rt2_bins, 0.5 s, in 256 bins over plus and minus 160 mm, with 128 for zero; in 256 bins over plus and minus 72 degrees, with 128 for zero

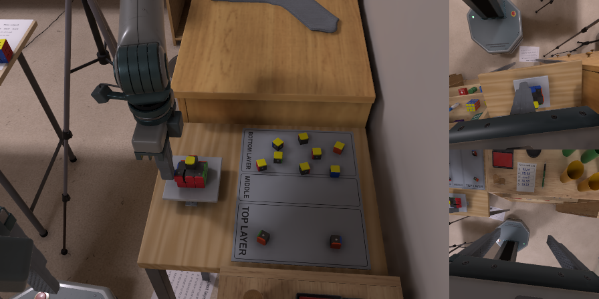R 422 -131 1196, 0 0 -100, 0 -100 0, 128. L 421 275 930, 0 0 -100, -8 100 0, 0. Base. Camera 648 -197 1603, -14 62 -77, 98 17 -5

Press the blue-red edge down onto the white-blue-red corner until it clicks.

0 128 128 128 128 128 128 0 128 129 132 128 128 128 255 128 128 128
